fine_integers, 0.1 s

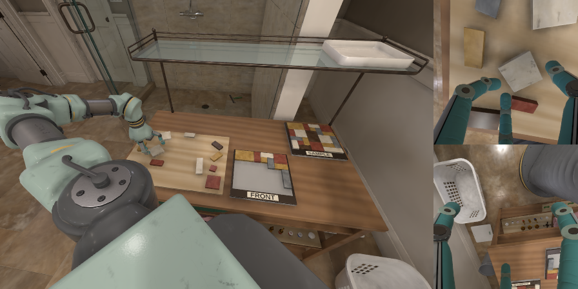R 367 -263 235, 0 0 -100, 0 100 0, 142, tips 0 -82 147, 71 41 147, -71 41 147. L 195 665 52, 0 0 -100, 100 -8 0, 55, tips 0 73 147, 15 -8 147, -15 -9 147. Base. Head 47 46. Camera 78 61 621, 47 51 -72, 73 -68 0
36669,-26347,23503,-2,-31396,7,14210,0,-8182,14668,7068,4080,14675,-7069,4080,14674,19497,66549,5208,23039,21307,-49,5538,0,7325,14683,1464,-843,14663,-1458,-859,14676,0,0,0,8236,7977

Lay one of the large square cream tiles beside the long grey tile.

36650,-26349,23507,-2,-31394,-20,14210,0,-8180,14669,7068,4079,14675,-7068,4079,14675,19512,66558,4740,23035,21309,-48,5460,0,7249,14682,1459,-826,14667,-1409,-820,14638,0,-4,-1,8234,7977
